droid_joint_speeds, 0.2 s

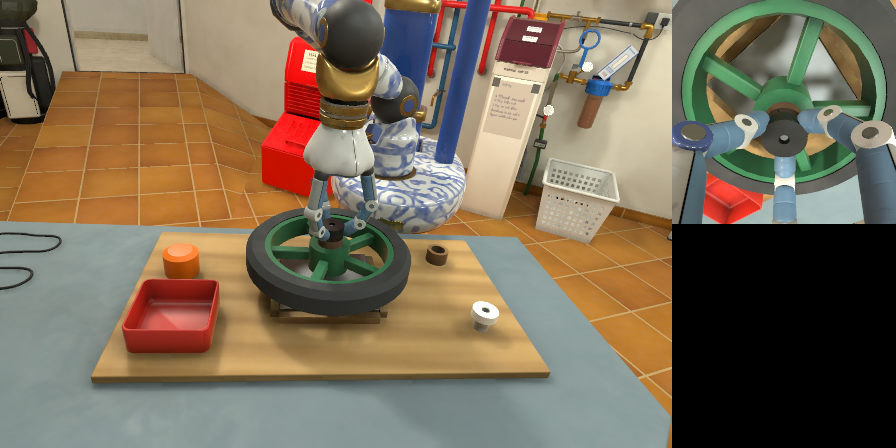R joints 49 54 79 86 -53 84 -7, 558 -44 971, 0 0 -100, 79 61 0, 27, tips 0 -21 146, 19 10 145, -19 12 145. Torso joints 483. Camera 1090 33 1277, -86 -12 -49, -18 98 9

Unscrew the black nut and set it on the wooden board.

[0.05, 0.28, 0.34, 0.00, -0.31, 0.25, -1.93, 0.92, 0.000, 0.000, 0.000, -0.003, 0.006, 0.005, 0.000, 0.000, 0.000, -0.002]
